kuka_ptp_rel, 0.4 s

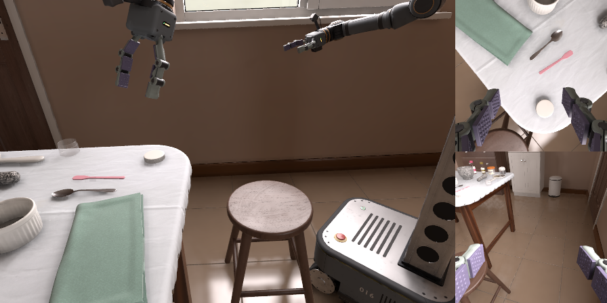R joints 7 10 70 89 -63 86, 548 -95 882, 46 85 -26, 87 -48 -5, 106. L joints -5 67 72 45 -69 -92, 395 704 923, 5 41 -91, 98 13 11, 76. Torso joints 807. Camera -100 970 1054, 62 -63 -46, -73 -68 -4

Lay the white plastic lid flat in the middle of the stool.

L: PTP_REL {A1 -1.82, A2 -1.72, A3 5.10, A4 -6.96, A5 4.37, A6 -8.35}
